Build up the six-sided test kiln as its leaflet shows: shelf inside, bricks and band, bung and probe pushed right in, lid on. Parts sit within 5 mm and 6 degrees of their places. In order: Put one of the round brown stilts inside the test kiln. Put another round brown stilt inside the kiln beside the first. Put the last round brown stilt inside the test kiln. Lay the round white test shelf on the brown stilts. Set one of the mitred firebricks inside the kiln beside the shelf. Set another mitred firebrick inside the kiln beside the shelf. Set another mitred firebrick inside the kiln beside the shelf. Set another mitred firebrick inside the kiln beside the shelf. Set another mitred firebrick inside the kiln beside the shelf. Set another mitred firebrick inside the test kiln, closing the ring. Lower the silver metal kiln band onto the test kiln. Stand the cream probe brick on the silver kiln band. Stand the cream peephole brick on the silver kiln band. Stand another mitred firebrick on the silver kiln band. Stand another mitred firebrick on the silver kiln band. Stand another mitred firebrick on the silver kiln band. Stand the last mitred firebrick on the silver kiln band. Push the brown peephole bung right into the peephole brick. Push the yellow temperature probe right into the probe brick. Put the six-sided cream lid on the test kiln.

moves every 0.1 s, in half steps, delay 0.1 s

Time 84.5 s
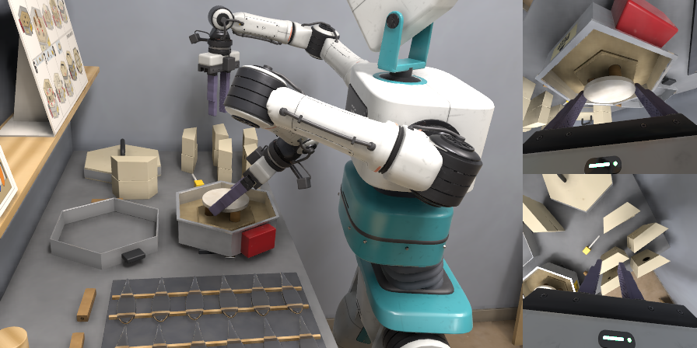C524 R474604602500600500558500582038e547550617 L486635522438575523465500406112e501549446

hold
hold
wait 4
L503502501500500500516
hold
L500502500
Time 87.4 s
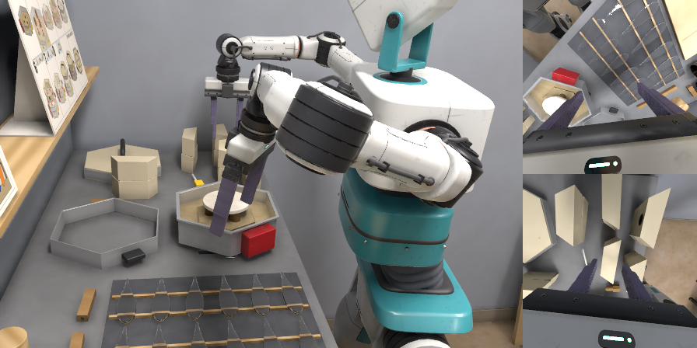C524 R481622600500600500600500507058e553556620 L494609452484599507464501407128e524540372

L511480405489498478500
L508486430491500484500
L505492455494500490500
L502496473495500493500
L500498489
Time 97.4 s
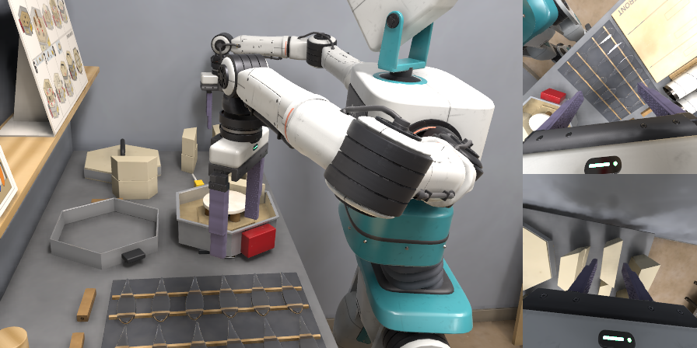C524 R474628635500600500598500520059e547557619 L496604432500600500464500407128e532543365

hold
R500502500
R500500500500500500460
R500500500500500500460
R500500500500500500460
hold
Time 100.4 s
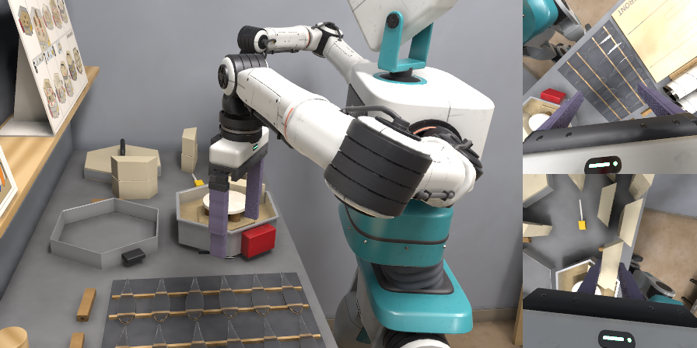C524 R499611558499600501598501517040e545544615 L496604432500600500464500407128e532543365

R537494382
R535496384e433448434
R531508399497502499500e442456435
R526518420e452472444
R516524453e467492466
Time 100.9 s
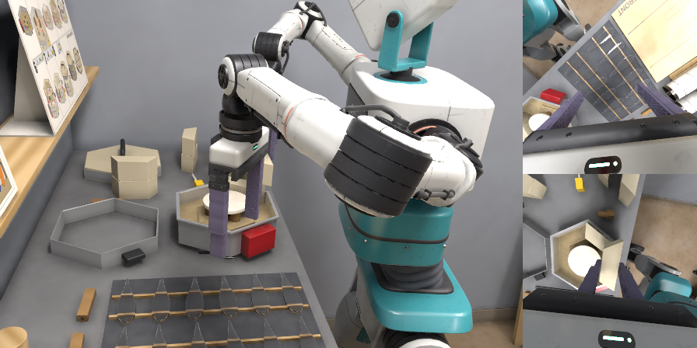C524 R508611529499600501599501517040e528532598 L496605431500600500464500407128e532543365

R507526480e481504486
R502518495e493506499
Re500502500
hold
hold
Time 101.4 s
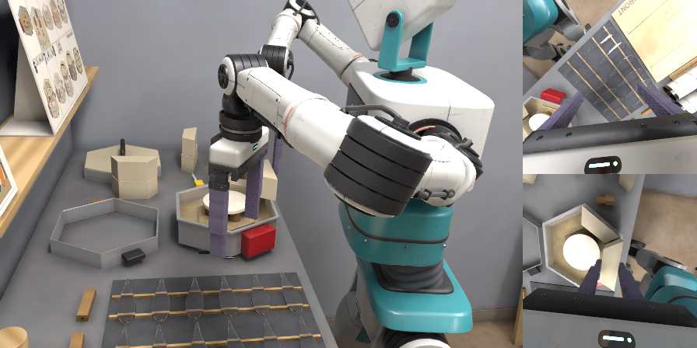C524 R510615525499600500599501517040e526533597 L496605432500600500464500407128e532543365

R500508500
R502520499501500497500
R502532499
R500540500
R500544500
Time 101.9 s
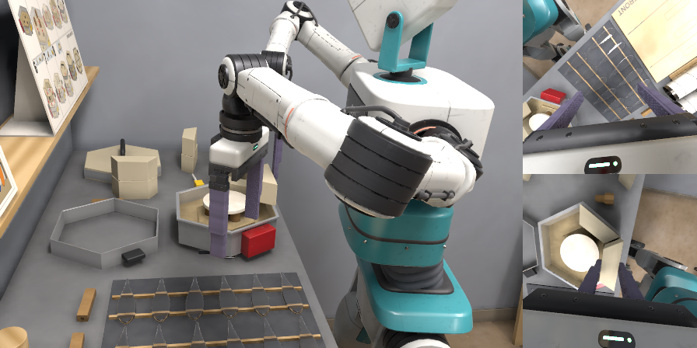C524 R510621524501600500599499517040e523536596 L496604432500600500464500407128e532543365

R500544500
R500540500e487512494
R500534500e490508496
R500524500
R502516499
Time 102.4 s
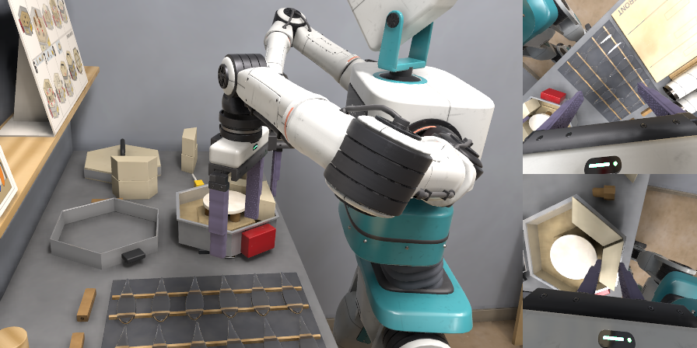C524 R510632524501600500599499517040e519540594 L496604432500600500464500407128e532543365

hold
hold
hold
R498502501500500500510
R498502501500500500508
hold
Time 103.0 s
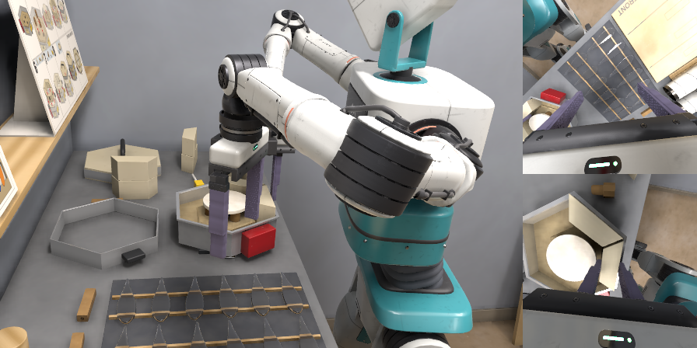C524 R510633524500600500599500517040e519540595 L496604432500600500464500407128e532543365

hold
hold
hold
R502492499
R500478500
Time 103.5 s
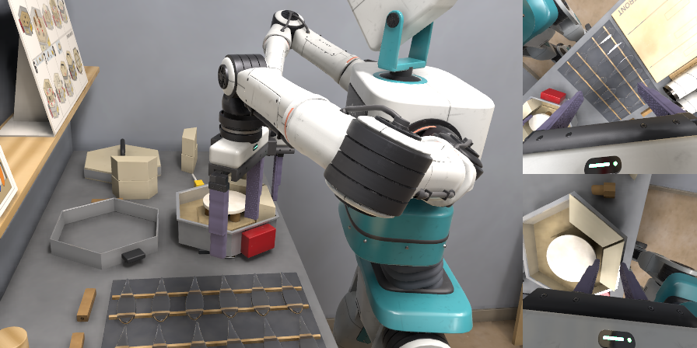C524 R510633524501600500599499517048e519540594 L496604432500600500464500407128e532543365

R483466507501508502511
R460456518500522504500
R429462533498538505500
R401480544497554508500e521500520
R385494551497562510500e512502513
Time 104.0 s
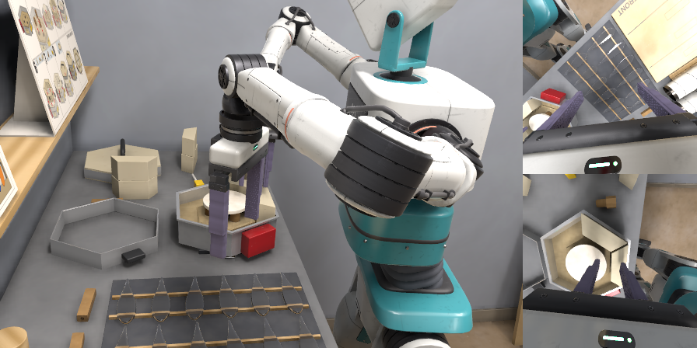C524 R498624530497600499600503495056e525538599 L496604432500600500464500407128e532543365

R379496553496564510500e502508506
R380498555494564511500e496510501
R380496555494564511500
R379496553492564512500
R378498551490564513500
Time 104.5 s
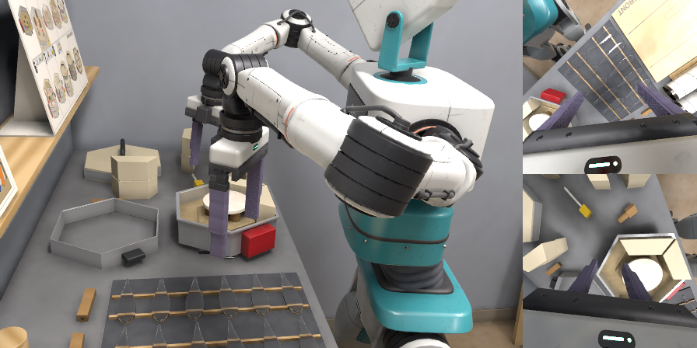C524 R465623544488599498578508438059e523541599 L496604432500600500464500407128e532543365

R379498553489564511500
R379496553489564511500e468510470
R386496548489560511500e467510466
R399498543489552511500e467516466
R420498532490540508500
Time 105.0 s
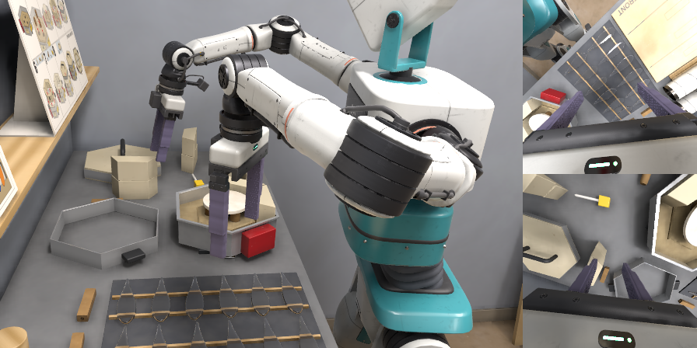C524 R434621558479598497530504405059e514545591 L496604432500600500464500407128e532543365

R448500521494528507500
R472500511498514505500
hold
R497500499
hold
